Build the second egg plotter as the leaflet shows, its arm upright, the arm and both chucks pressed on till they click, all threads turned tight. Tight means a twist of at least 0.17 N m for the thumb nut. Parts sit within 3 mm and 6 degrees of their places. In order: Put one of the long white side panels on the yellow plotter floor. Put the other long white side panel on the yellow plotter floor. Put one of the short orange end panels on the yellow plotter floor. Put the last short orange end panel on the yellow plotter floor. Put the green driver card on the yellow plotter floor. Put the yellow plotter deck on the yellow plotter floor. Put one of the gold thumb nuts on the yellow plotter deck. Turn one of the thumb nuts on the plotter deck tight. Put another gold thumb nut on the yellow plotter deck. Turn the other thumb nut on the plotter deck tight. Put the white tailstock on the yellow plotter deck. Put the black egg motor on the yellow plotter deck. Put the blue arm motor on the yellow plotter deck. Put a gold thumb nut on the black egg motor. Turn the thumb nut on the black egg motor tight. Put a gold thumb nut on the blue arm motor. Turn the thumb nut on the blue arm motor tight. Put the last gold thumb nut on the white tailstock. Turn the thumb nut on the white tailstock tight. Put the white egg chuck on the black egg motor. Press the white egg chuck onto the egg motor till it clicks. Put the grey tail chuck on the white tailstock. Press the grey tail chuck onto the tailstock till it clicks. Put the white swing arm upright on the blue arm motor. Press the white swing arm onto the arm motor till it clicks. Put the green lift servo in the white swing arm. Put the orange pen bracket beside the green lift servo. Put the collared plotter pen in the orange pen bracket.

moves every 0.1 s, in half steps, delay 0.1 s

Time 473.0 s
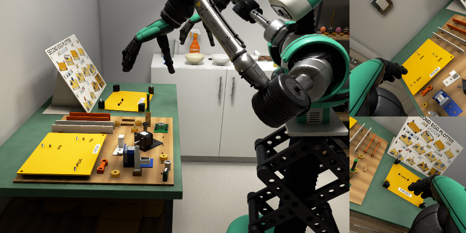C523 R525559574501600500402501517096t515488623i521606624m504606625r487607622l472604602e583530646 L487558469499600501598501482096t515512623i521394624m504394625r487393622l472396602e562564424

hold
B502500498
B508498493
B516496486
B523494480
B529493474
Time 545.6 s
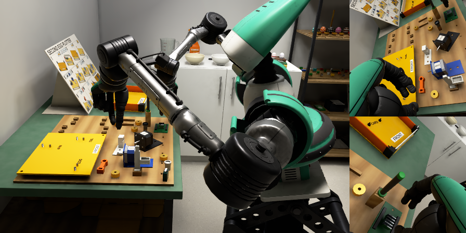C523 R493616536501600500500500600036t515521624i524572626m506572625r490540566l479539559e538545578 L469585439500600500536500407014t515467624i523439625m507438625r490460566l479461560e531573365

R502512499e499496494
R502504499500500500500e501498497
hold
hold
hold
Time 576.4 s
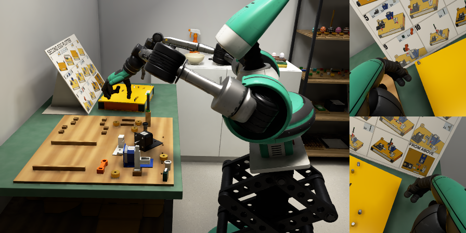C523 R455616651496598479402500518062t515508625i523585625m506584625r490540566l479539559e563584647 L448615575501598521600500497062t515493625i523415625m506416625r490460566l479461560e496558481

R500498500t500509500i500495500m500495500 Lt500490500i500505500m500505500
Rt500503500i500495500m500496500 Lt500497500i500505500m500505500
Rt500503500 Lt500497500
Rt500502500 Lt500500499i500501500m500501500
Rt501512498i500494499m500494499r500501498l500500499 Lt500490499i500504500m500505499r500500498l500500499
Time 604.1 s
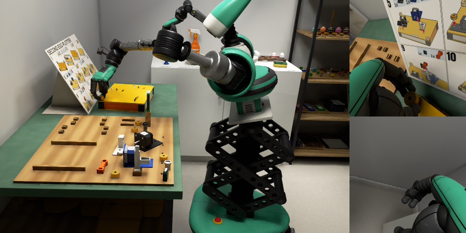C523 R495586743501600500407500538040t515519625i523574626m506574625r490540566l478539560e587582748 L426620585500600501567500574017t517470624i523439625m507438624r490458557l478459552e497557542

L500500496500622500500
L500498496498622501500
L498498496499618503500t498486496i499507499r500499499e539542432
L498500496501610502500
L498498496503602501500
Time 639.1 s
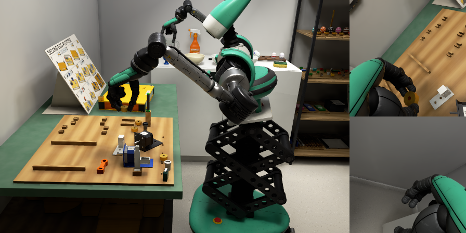C523 R495586743500600500407500538040t515519625i523574626m506574625r490540566l478539560e587583749 L467592488499600500597501474016t515470624i524439625m506438625r490457556l478458551e555593494

L505488620
L505492620
Re500498500 L506492619e491500500
L508494618e485496501
L506494619e479494502
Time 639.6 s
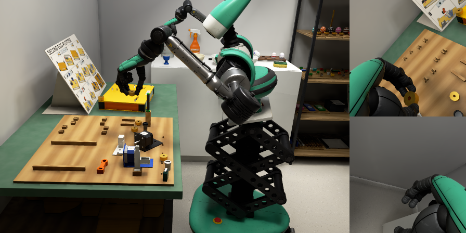C523 R495586743501600500407500538040t515519625i523574626m506574625r490540566l478539560e587583749 L469589518499600500596501474016t515470624i524439625m506438625r490457556l478458551e556593494

L506496619
L506496619502502499500
L506498619
L506498619
L507498616
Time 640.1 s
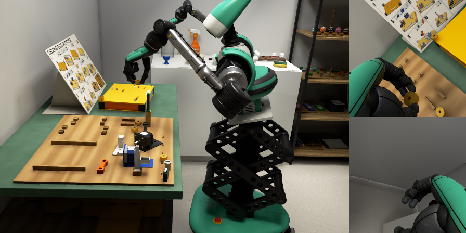C523 R495586743501600500407500538040t515519625i523574626m506574625r490540566l478539560e587582748 L471589547500600500596500473016t515470624i524439625m506438625r490457556l478458551e549589495

L507498616
L508502618
L506504619
L506504619e425450538
L508504618
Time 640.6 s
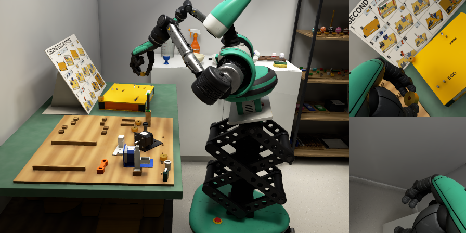C523 R495586743500600500407500538040t515519625i523574626m506574625r490540566l478539560e587582748 L473589577500600500596500473016t515470624i524439625m506438625r490457556l478458551e532579499

L507504616
L507508616
L507510616
L507514616503500501500e430456582
L509518615e439456586
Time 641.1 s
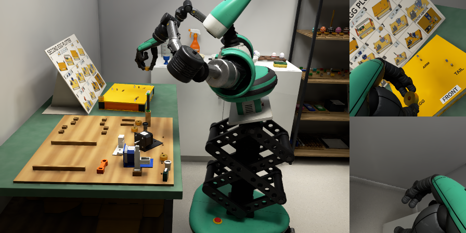C523 R495586743500600500407500538040t515519625i523574626m506574625r490540566l478539560e587583748 L475591606500600500596500473016t515470624i524439625m506438625r490457556l478458551e512566515

L508524613
L508534609
L508544600
L506556580
L507568560t500487497m500508497e473510555
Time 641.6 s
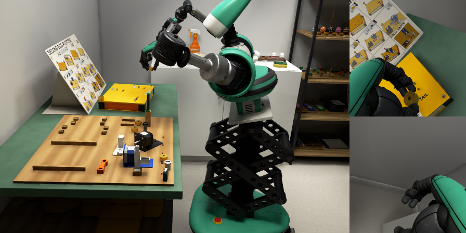C523 R495586743501600500407500538040t515519625i523574626m506574625r490540566l478539560e587582748 L477600634500600501596500473016t515470624i524439625m506438625r490457556l478458551e498559538

L505572536502500499500e480518531
L502568517e485522519
L501550506e490518507
L503532501e495512503
L502512499e498506496
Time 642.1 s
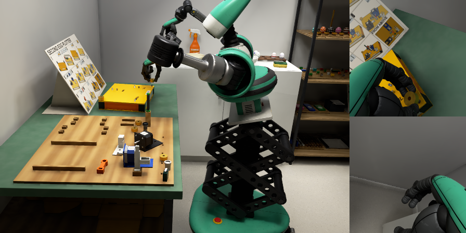C523 R495586743500600500407500538040t515519625i523574626m506574625r490540566l478539560e587583749 L478615641501600501596499473017t515470624i524439625m506438625r490457556l478458551e493563547

Le499504498
hold
L500500500
hold
L500502500
